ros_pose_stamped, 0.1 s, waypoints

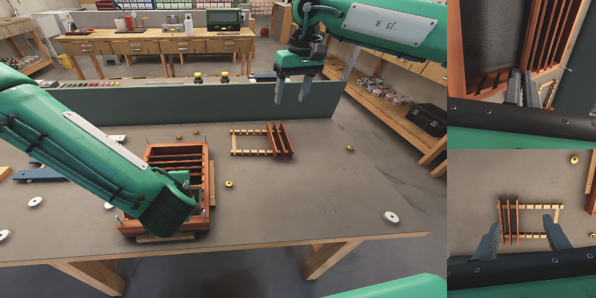R 581 -285 296, 1 -1 -100, 1 100 -1, 62. L 462 36 110, 70 -5 -71, 70 -8 71, 5. Base. Head -10 42. Camera 137 -16 542, 73 -13 -67, -17 -98 0
right_pose: {position: {x: 0.5812, y: -0.2847, z: 0.2963}, orientation: {x: 0.003, y: 1.000, z: -0.006, w: 0.003}}
right_gripper: {position: 0.0618}
left_pose: {position: {x: 0.4616, y: 0.0362, z: 0.1099}, orientation: {x: 0.687, y: 0.618, z: 0.264, w: 0.276}}
left_gripper: {position: 0.0048}
base: {forward: 0.0000, left: 0.0000, turn_left: 0.000}
head: {pan: -0.174, tilt: 0.734}

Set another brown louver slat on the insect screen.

right_pose: {position: {x: 0.5813, y: -0.2847, z: 0.2964}, orientation: {x: 0.003, y: 1.000, z: -0.006, w: 0.002}}
left_pose: {position: {x: 0.4766, y: 0.0337, z: 0.0998}, orientation: {x: 0.687, y: 0.618, z: 0.264, w: 0.276}}
left_gripper: {position: 0.0001}
base: {forward: 0.0000, left: 0.0001, turn_left: 0.000}
head: {pan: -0.163, tilt: 0.734}
